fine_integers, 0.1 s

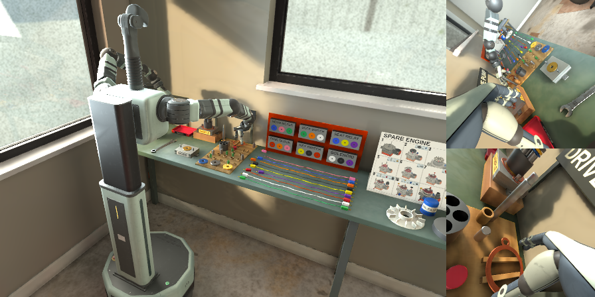R 651 -252 821, 0 0 -100, 69 72 0, 81, tips 13 -10 103, 20 88 105, 5 89 105, -9 34 55. L 518 206 1014, 0 0 -100, -7 100 0, 81, tips 13 10 103, 18 -89 104, 3 -89 105, -11 -90 102. Base. Camera -927 -934 1638, 79 40 -46, 46 -89 2
65115,-25234,82094,-11709,-29133,-71,8060,1307,-1018,10329,2003,8815,10466,549,8884,10536,-858,3351,5519,51810,20619,101356,-1161,31360,-31,8060,1261,1032,10331,1774,-8900,10427,337,-8949,10526,-1055,-9012,10209,0,0,0

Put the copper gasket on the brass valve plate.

65129,-25251,80991,-11716,-29128,-63,8060,1314,-1022,10327,1997,8814,10477,545,8927,10553,-859,3351,5528,51822,20597,101351,-1160,31363,-40,8060,1261,1032,10331,1774,-8900,10427,337,-8949,10526,-1055,-9012,10209,2,-2,1
